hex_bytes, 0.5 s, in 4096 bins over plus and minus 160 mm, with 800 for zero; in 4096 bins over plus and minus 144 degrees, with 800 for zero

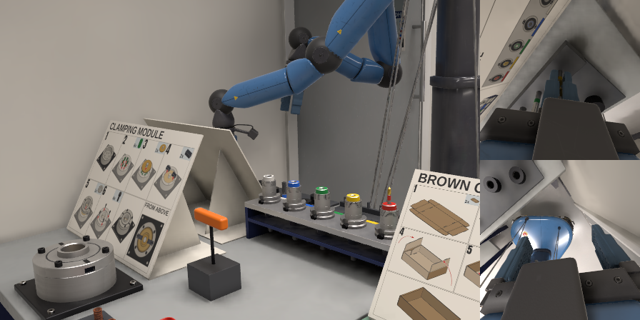R 153 193 1678, -18 98 -4, -24 -1 97, 94. L -60 365 1482, 0 100 0, 35 0 94, 8. Base. Camera 427, -1 21 98, 100 5 0

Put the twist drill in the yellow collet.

800800800800800800000804800751800800800FFF800800800
